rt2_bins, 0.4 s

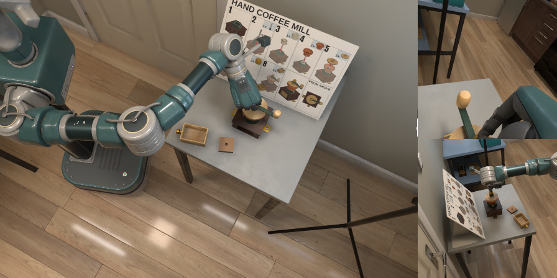R 669 42 184, 23 11 -97, 46 -89 1, 0, tips 15 43 125, 17 53 126, 6 44 68, -10 41 61, -22 40 55. Base. Camera 613 -424 1283, -6 28 -96, 99 15 -2

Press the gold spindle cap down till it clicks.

0 127 129 131 128 128 128 255 128 128 128 128 128 128 128 128 128 128 128 128 128 128 128 128 128 128
